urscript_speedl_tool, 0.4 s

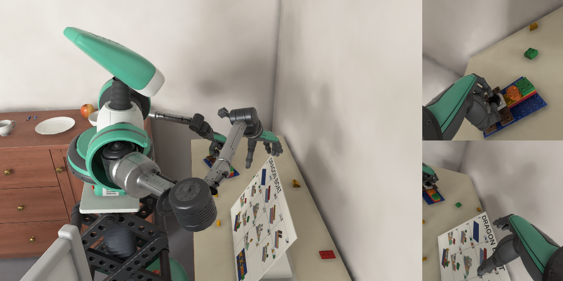R 148 657 1013, 0 100 -1, 71 0 70, 96, tips 15 -12 123, 21 106 124, 4 106 125, -13 107 122, -28 104 102. L 25 916 1436, 1 100 -1, -90 1 -44, 8, tips 17 -30 107, 18 -62 108, 7 -45 63, -10 -43 56, -22 -41 51. Base. Camera 1700, -1 50 87, 100 2 0

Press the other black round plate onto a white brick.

speedl(in_tool([0.000, 0.000, 0.000, 0.00, 0.00, 0.00]), a=5) # right
rq_move(0) # right
set_thumb([0.000, 0.000, 0.000]) # right
set_index([0.000, 0.000, 0.000]) # right
set_middle([0.000, 0.000, 0.000]) # right
set_ring([0.000, 0.000, 0.000]) # right
set_little([0.000, 0.000, 0.000]) # right
speedl(in_tool([0.000, 0.000, 0.016, 0.00, 0.00, 0.00]), a=5) # left
rq_move(255) # left
set_thumb([0.000, 0.000, 0.000]) # left
set_index([0.000, 0.000, 0.000]) # left
set_middle([0.000, 0.000, 0.000]) # left
set_ring([0.000, 0.000, 0.000]) # left
set_little([0.000, 0.000, 0.000]) # left
set_base([0.000, 0.000, 0.000])
